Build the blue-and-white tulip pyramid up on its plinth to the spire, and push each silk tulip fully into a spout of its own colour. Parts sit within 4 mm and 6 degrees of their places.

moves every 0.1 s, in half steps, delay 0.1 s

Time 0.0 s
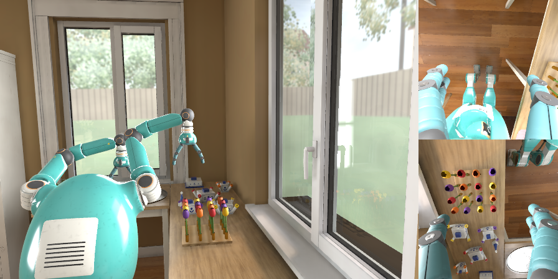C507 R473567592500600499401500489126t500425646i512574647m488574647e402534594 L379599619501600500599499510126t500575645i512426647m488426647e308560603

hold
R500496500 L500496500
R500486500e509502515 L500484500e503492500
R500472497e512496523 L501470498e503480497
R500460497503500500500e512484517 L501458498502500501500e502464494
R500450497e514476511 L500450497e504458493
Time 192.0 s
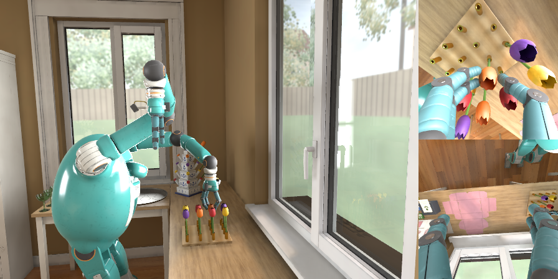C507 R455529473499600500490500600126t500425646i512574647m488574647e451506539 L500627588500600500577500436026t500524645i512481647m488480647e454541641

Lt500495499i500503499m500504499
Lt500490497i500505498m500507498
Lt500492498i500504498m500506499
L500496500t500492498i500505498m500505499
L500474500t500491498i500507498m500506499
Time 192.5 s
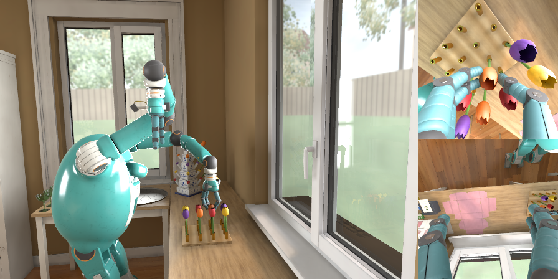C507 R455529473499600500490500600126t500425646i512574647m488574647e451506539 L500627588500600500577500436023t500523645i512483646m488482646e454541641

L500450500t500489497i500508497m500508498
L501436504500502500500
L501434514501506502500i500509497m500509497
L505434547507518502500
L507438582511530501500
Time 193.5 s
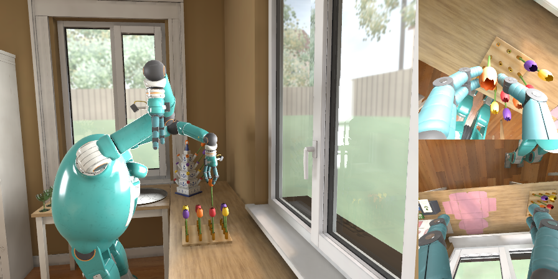C507 R455529473499600500490500600126t500425646i512574647m488574647e451506539 L501598618500599512552511415022t500522645i512483646m488482646e446524659

L487448618513532507500e458468554
L484448618512532508500e457474555
L480450616512530508500e454478555
L476454617513530510500e452482552
L474448618513530510500e449480548
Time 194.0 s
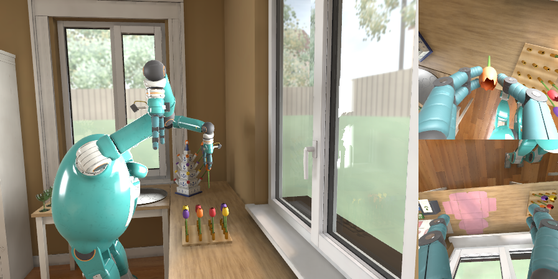C507 R455529473499600500490500600126t500425646i512574647m488574647e451506539 L497584651498597524523523406022t500522645i512483646m488482646e435517675

L470450616512530511500e447484545
L466456614512530511500t500488496i500509497m500509497e447490545
L464450616512530511500t500489496e444488542
L460456614513530513500e446492538
L459454612513530513500
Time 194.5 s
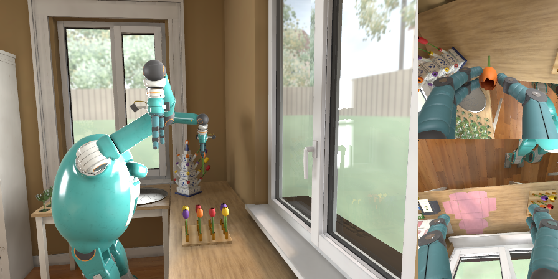C507 R455529473499600500490500600126t500425646i512574647m488574647e451506539 L488570683498594535493535406022t500522645i512483646m488482646e420513688

L453452611511530514500
L449458612512530516500
L448460611512530516500
L444462609511528517500
L442462607512528518500
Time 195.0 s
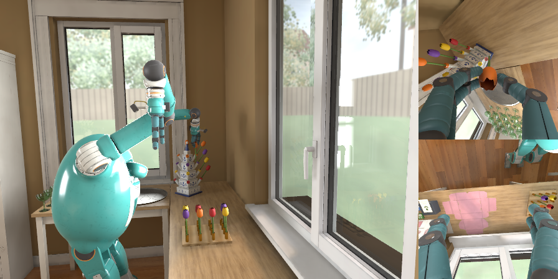C507 R455529473499600500490500600126t500425646i512574647m488574647e451506539 L476558715497589546462542417022t500522645i512483646m488482646e403513698

L443468599512530518500
L446476589512528518500t500488496i500510497m500510497
L458488569510522515500t500489496i500508497m500509497
L472500548507516512500i500508498
L486504524505510506500
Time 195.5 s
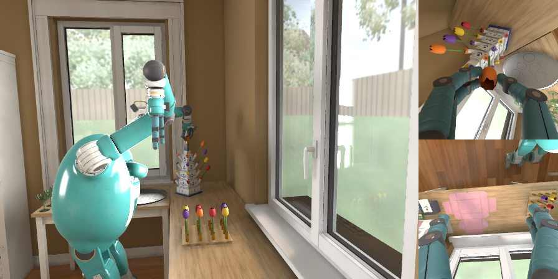C507 R455529473500600500490500600126t500425646i512574647m488574647e451506539 L461550740496583555437541434022t500522645i512483646m488482646e390516703

hold
hold
hold
L505514503503500498500
L507528509505502496500
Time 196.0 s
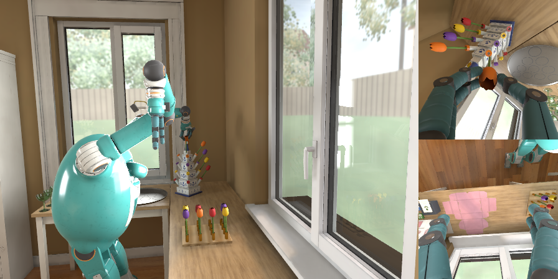C507 R455529473499600500490500600126t500425646i512574647m488574647e451506539 L459550743496582557433541438022t500522645i512483647m488482646e388517704

L504530512
L502524512503500498500
L500520510502500499500e499498498
L500516510
L501508507
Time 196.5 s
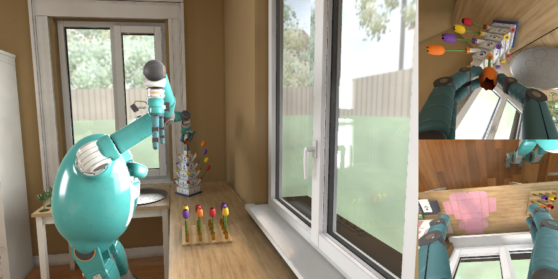C507 R455529473499600500490500600126t500425646i512574647m488574647e451506539 L460557746498580560433544440022t500522645i512483647m488482646e387518705

hold
Lt500488496i500510497m500511497
Lt500486495i500511496m500512496
L498504504t500485494i500512495m500513495
L497512510
L498522517t500485495i500512496
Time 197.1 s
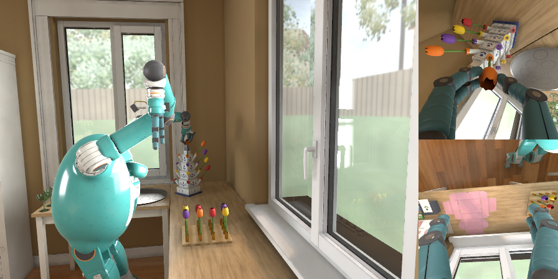C507 R455529473499600500490500600126t500425646i512574647m488574647e451506539 L460558747499580560433544440022t500522645i512483646m488483646e387518705

L499528521
L499530524
L499528524498500501500
L498526520
L498518514
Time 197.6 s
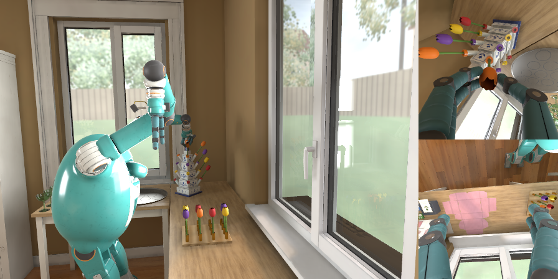C507 R455529473499600500490500600126t500425646i512574647m488574647e451506539 L460564751498581559433543439022t500522645i512483646m488483646e387519705

hold
hold
hold
L498508504
L499510506
hold
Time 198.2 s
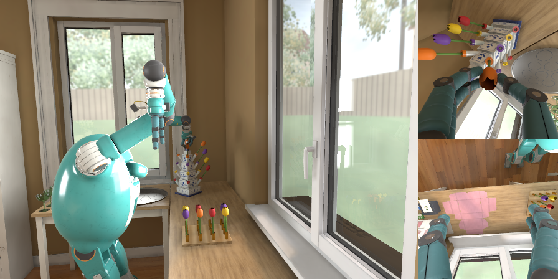C507 R455529473499600500490500600126t500425646i512574647m488574647e451506539 L460566753498581559433543439022t500522645i512483646m488483646e387520705

L499506506
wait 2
L500504503t500488496i500508497m500509497
L498502501t500496499i500503499m500503499
L500502500t500501500i500499500m500499500
L500500500t500502500i500498500m500498500
L501490494t500503500i500497500m500497500
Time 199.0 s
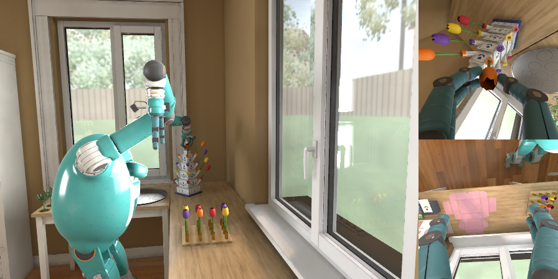C507 R455529473499600500490500600126t500425646i512574647m488574647e451506539 L460567753498581559433543439024t500523645i512482647m488482646e387520705

L500478484t500504500i500496500m500496500
L502464470500498500500t500510500i500488500m500489500
L503460456499496498500t500507500
L505478429494484489500t500504500m500492501
L505500401489470480500
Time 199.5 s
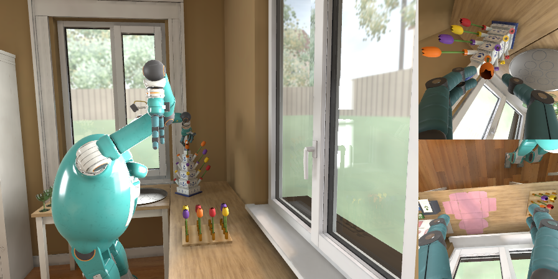C507 R455529473500600500490500600126t500425646i512574647m488574647e451506539 L460559745498581558436544437043t500532645i512471647m488472646e387518705

L507516384487466477500
L508524378488466479500m500499500e514490492
L507528377488466482500e520488489
L507530377488468482500e527486492
L507534377486468483500e534488488
